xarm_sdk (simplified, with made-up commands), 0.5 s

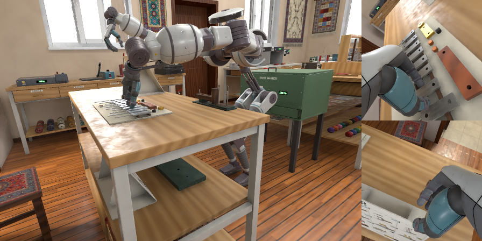R 853 -383 1149, -51 19 -84, 86 11 -50, 30, tips 21 33 153, 30 83 154, 6 83 154. L 949 367 849, 16 2 -99, -11 99 0, 11, tips 21 -36 153, 23 -80 155, 8 -54 93. Camera 1109 1272 1034, -39 -88 -29, -91 42 -4
right.set_servo_cartesian([852.7, -383.0, 1149.2, -148.9, -12.7, 89.5])
right.set_gripper_position(211)
right.move_thumb(21.4, 32.9, 153.0)
right.move_index(30.1, 82.6, 154.3)
right.move_middle(6.3, 83.2, 154.4)
left.set_servo_cartesian([948.7, 366.8, 849.4, 180.0, 9.5, -173.7])
left.set_gripper_position(79)
left.move_thumb(21.2, -35.7, 153.0)
left.move_index(23.2, -80.0, 154.6)
left.move_middle(8.4, -54.3, 92.7)

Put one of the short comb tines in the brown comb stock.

right.set_servo_cartesian([853.1, -383.0, 1148.9, -148.9, -12.7, 89.5])
right.set_gripper_position(210)
right.move_thumb(21.4, 32.7, 153.0)
right.move_index(30.0, 82.7, 154.3)
right.move_middle(6.3, 83.3, 154.3)
left.set_servo_cartesian([949.2, 366.9, 847.9, 179.9, 9.5, -173.8])
left.set_gripper_position(0)
left.move_thumb(21.6, -42.8, 151.9)
left.move_index(23.4, -76.5, 153.3)
left.move_middle(8.5, -54.3, 90.5)
